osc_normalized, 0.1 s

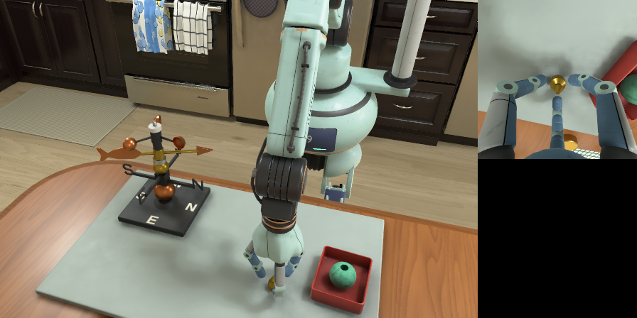R 542 31 43, 0 0 -100, 14 99 0, 41, tips 0 -28 146, 25 14 147, -25 14 147. Base. Camera 1069 143 720, -76 -27 -59, -33 94 -1

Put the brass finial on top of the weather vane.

[-0.002, 0.000, -0.026, 0.000, 0.000, 0.000, 0.54, 0.000, 0.000, 0.000, -0.006, -0.004, 0.000, 0.006, -0.002, 0.000, 0.000, 0.000, 0.000]
